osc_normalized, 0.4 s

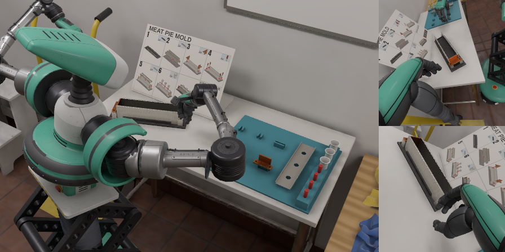R 437 -29 105, 0 5 -100, 25 97 5, 20, tips 15 29 124, 24 64 125, 6 64 125, -10 40 66, -22 39 59. L 245 461 229, -19 -15 -97, -62 78 0, 96, tips 15 12 123, 21 -106 124, 4 -106 125, -13 -107 122, -28 -104 102. Base. Camera -377 -1020 1105, 50 59 -63, 77 -63 2

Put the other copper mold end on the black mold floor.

[0.214, -0.544, 0.001, -0.023, 0.010, -0.454, 0.59, 0.000, 0.000, 0.000, 0.000, 0.000, 0.000, 0.000, 0.000, 0.000, 0.000, 0.000, 0.000, 0.000, 0.000, 0.000, 0.000, 0.000, 0.000, 0.000, 0.000, 0.000, -1.00, 0.000, 0.000, 0.000, 0.000, 0.000, 0.000, 0.000, 0.000, 0.000, 0.000, 0.000, 0.000, 0.000, 0.000, 0.000, 0.000, 0.000, 0.000]
